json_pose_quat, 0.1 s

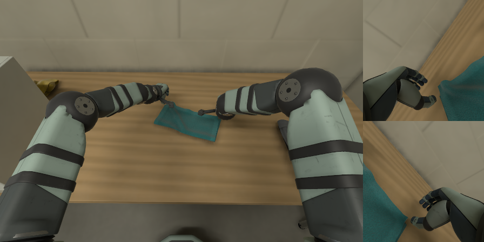R 666 -172 71, 25 -7 -96, 94 -22 26, 33, tips 12 17 104, 17 62 105, 3 62 105, -11 63 102. L 734 77 77, 26 -6 -96, -94 22 -27, 35, tips 13 -17 104, 17 -63 105, 4 -66 105, -11 -63 102. Base. Head 0 50. Camera 133 0 637, 64 0 -77, 0 -100 0
{"right": {"position": [0.666, -0.172, 0.071], "rotation": [0.108, 0.777, 0.616, 0.076], "gripper": 0.033, "thumb": [0.012, 0.017, 0.104], "index": [0.017, 0.062, 0.105], "middle": [0.003, 0.062, 0.105], "ring": [-0.011, 0.063, 0.102]}, "left": {"position": [0.734, 0.077, 0.077], "rotation": [0.084, -0.614, 0.778, -0.108], "gripper": 0.035, "thumb": [0.013, -0.017, 0.104], "index": [0.017, -0.063, 0.105], "middle": [0.004, -0.066, 0.105], "ring": [-0.011, -0.063, 0.102]}, "base": [0.000, 0.000, 0.000], "head": [-0.001, 0.878]}

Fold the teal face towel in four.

{"right": {"position": [0.666, -0.172, 0.081], "rotation": [0.110, 0.776, 0.616, 0.079], "thumb": [0.012, 0.016, 0.104], "middle": [0.003, 0.063, 0.105]}, "left": {"position": [0.734, 0.078, 0.087], "rotation": [0.088, -0.613, 0.777, -0.110], "gripper": 0.023, "thumb": [0.013, -0.023, 0.103], "index": [0.017, -0.059, 0.105], "middle": [0.004, -0.065, 0.105]}, "head": [-0.001, 0.875]}
